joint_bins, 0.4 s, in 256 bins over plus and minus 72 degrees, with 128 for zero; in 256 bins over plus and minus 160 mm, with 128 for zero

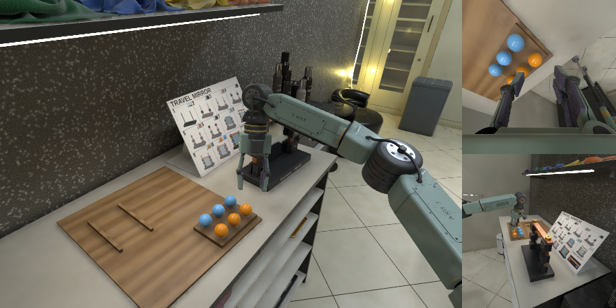R joints 51 104 -86 53 -65 108 56, 791 -206 129, -14 25 -96, -77 -64 -6, 54. Torso joints 618. Base. Camera 445 393 625, 50 -71 -50, -81 -58 1

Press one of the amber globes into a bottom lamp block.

127 124 126 130 125 123 129 115 128 128 128 128
